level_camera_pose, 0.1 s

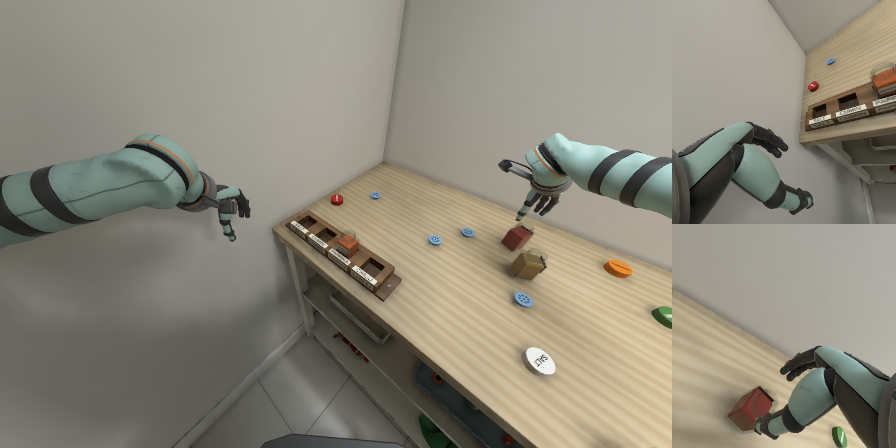R 496 376 441, 0 100 0, 93 0 38, 60, tips 13 3 105, 18 75 106, 3 76 105. L -207 317 344, 0 100 0, -7 0 -100, 57, tips 13 -5 105, 18 -74 106, 3 -74 105. Base. Camera 495, -1 68 73, 100 1 0
R624594360500600500593500538060t500500500i500500500m500500500 L448579336500600500493500400057t500500500i500500500m500500500 B500500500

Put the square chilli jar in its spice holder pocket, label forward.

R625593358500600500593500537060 Lm500499500
